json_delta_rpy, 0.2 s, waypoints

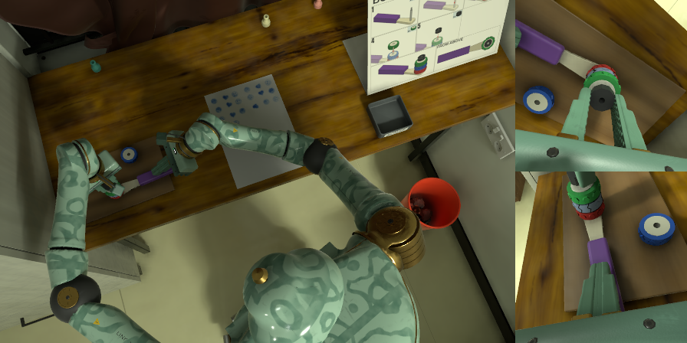R 603 52 43, 22 74 -64, 96 -28 -1, 0. L 638 172 85, 0 1 -100, -5 100 1, 25. Base. Camera 167 58 1223, 22 -17 -96, -63 -78 0

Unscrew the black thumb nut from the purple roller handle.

{"right": {"position": {"x": 0.3, "y": -0.6, "z": -5.9}, "rotation": {"roll": -0.4, "pitch": -0.1, "yaw": -0.4}}, "left": {"position": {"x": 0.1, "y": -3.3, "z": -0.5}, "rotation": {"roll": -0.3, "pitch": 0.4, "yaw": 26.0}, "grip": 0.13}, "base": {"forward": 0.1, "left": -0.3, "turn_left": 0.0}}
